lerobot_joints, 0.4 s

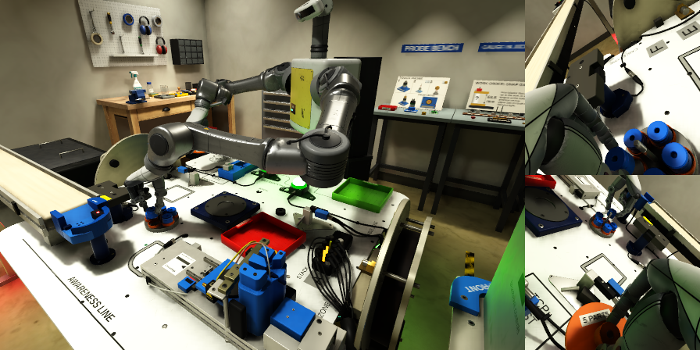R joints 61 54 -63 134 55 -65 40, 530 -51 118, 0 -1 -100, 59 81 0, 12, tips 15 31 134, 17 70 135, 7 48 68, -11 47 60. L joints 42 63 -39 101 71 -59 4, 689 342 68, 0 1 -100, -82 57 0, 12, tips 15 -31 134, 16 -70 135, 7 -49 68, -12 -47 60. Torso joints 711. Base. Camera 563 1048 450, -24 -88 -40, -97 26 0
{"right_j1.pos": 60.7, "right_j2.pos": 53.6, "right_j3.pos": -63.4, "right_j4.pos": 133.6, "right_j5.pos": 54.7, "right_j6.pos": -64.9, "right_j7.pos": 40.0, "right_grip.pos": 11, "right_thumb_x.pos": 15.4, "right_thumb_y.pos": 31.2, "right_thumb_z.pos": 133.9, "right_index_x.pos": 16.7, "right_index_y.pos": 69.6, "right_index_z.pos": 135.1, "right_middle_x.pos": 7.4, "right_middle_y.pos": 48.4, "right_middle_z.pos": 67.6, "right_ring_x.pos": -10.8, "right_ring_y.pos": 46.8, "right_ring_z.pos": 60.4, "left_j1.pos": 41.6, "left_j2.pos": 63.4, "left_j3.pos": -38.6, "left_j4.pos": 101.2, "left_j5.pos": 71.4, "left_j6.pos": -58.9, "left_j7.pos": 4.3, "left_grip.pos": 12, "left_thumb_x.pos": 15.3, "left_thumb_y.pos": -30.7, "left_thumb_z.pos": 133.5, "left_index_x.pos": 16.2, "left_index_y.pos": -69.7, "left_index_z.pos": 135.1, "left_middle_x.pos": 6.6, "left_middle_y.pos": -48.8, "left_middle_z.pos": 67.6, "left_ring_x.pos": -11.6, "left_ring_y.pos": -46.9, "left_ring_z.pos": 60.2, "t1.pos": 711.2, "forward.pos": 0.0, "left.pos": 0.0, "turn_left.pos": 0.0}

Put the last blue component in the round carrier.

{"right_j1.pos": 60.4, "right_j2.pos": 53.8, "right_j3.pos": -63.2, "right_j4.pos": 133.6, "right_j5.pos": 54.7, "right_j6.pos": -64.5, "right_j7.pos": 40.0, "right_grip.pos": 0, "right_thumb_x.pos": 16.4, "right_thumb_y.pos": 41.4, "right_thumb_z.pos": 132.0, "right_index_x.pos": 17.8, "right_index_y.pos": 58.5, "right_index_z.pos": 132.1, "right_middle_x.pos": 7.4, "right_middle_y.pos": 48.5, "right_middle_z.pos": 67.6, "right_ring_x.pos": -10.8, "right_ring_y.pos": 46.9, "right_ring_z.pos": 60.4, "left_j1.pos": 40.7, "left_j2.pos": 62.6, "left_j3.pos": -39.1, "left_j4.pos": 100.5, "left_j5.pos": 70.4, "left_j6.pos": -57.9, "left_j7.pos": 3.9, "left_grip.pos": 0, "left_thumb_x.pos": 16.2, "left_thumb_y.pos": -41.9, "left_thumb_z.pos": 131.2, "left_index_x.pos": 17.8, "left_index_y.pos": -58.8, "left_index_z.pos": 132.2, "left_middle_x.pos": 6.5, "left_middle_y.pos": -48.8, "left_middle_z.pos": 67.5, "left_ring_x.pos": -11.6, "left_ring_y.pos": -47.0, "left_ring_z.pos": 60.2, "t1.pos": 711.3, "forward.pos": 0.0, "left.pos": -0.1, "turn_left.pos": 0.0}
